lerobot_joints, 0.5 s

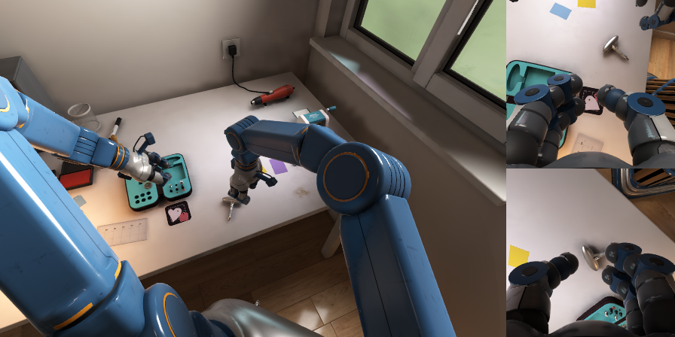R joints -30 77 20 64 -42 62 -103, 454 219 117, 0 -1 -100, -98 22 0, 26, tips 0 -25 115, 15 24 117, -15 24 117. L joints 50 18 -5 114 43 43 -30, 365 432 196, 48 -38 -79, -52 -85 9, 13, tips 0 18 115, 15 -17 117, -15 -17 117. Torso joints 173. Camera 51 30 753, 59 25 -77, 39 -92 0
{"right_j1.pos": -29.9, "right_j2.pos": 76.6, "right_j3.pos": 20.5, "right_j4.pos": 64.4, "right_j5.pos": -41.6, "right_j6.pos": 61.8, "right_j7.pos": -102.9, "right_grip.pos": 23, "right_thumb_x.pos": 0.0, "right_thumb_y.pos": -24.5, "right_thumb_z.pos": 115.4, "right_index_x.pos": 15.3, "right_index_y.pos": 24.0, "right_index_z.pos": 116.9, "right_middle_x.pos": -15.3, "right_middle_y.pos": 24.1, "right_middle_z.pos": 116.9, "left_j1.pos": 50.1, "left_j2.pos": 18.2, "left_j3.pos": -4.6, "left_j4.pos": 113.8, "left_j5.pos": 43.2, "left_j6.pos": 43.3, "left_j7.pos": -30.3, "left_grip.pos": 11, "left_thumb_x.pos": 0.0, "left_thumb_y.pos": 18.3, "left_thumb_z.pos": 114.7, "left_index_x.pos": 15.2, "left_index_y.pos": -17.4, "left_index_z.pos": 116.8, "left_middle_x.pos": -15.2, "left_middle_y.pos": -17.4, "left_middle_z.pos": 116.8, "t1.pos": 173.2}

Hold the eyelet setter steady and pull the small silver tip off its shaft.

{"right_j1.pos": -32.6, "right_j2.pos": 86.6, "right_j3.pos": 23.7, "right_j4.pos": 50.2, "right_j5.pos": -44.0, "right_j6.pos": 65.8, "right_j7.pos": -121.1, "right_grip.pos": 25, "right_thumb_x.pos": 0.0, "right_thumb_y.pos": -26.2, "right_thumb_z.pos": 116.2, "right_index_x.pos": 15.3, "right_index_y.pos": 25.3, "right_index_z.pos": 117.4, "right_middle_x.pos": -15.3, "right_middle_y.pos": 25.3, "right_middle_z.pos": 117.4, "left_j1.pos": 56.2, "left_j2.pos": 20.7, "left_j3.pos": -0.1, "left_j4.pos": 115.4, "left_j5.pos": 52.9, "left_j6.pos": 47.0, "left_j7.pos": -48.2, "left_grip.pos": 13, "left_thumb_x.pos": 0.0, "left_thumb_y.pos": 19.4, "left_thumb_z.pos": 115.7, "left_index_x.pos": 15.2, "left_index_y.pos": -17.9, "left_index_z.pos": 117.3, "left_middle_x.pos": -15.2, "left_middle_y.pos": -17.9, "left_middle_z.pos": 117.3, "t1.pos": 173.2}
